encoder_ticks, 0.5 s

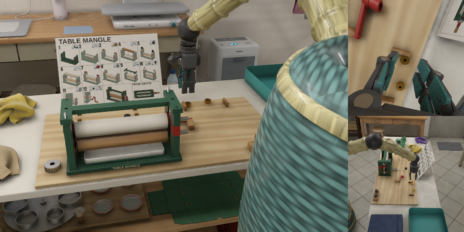R joints 135 49 1 82 -44 -51 -54, 721 -689 105, 0 0 -100, 72 -70 0, 42. Torso joints 657. Base. Camera 65 462 706, 46 -74 -49, -84 -54 2
3580,2604,2055,2978,1552,1469,1438,42,657,0,0,2048

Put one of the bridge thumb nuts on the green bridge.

3538,2629,2061,2973,1535,1505,1430,42,658,0,0,2048
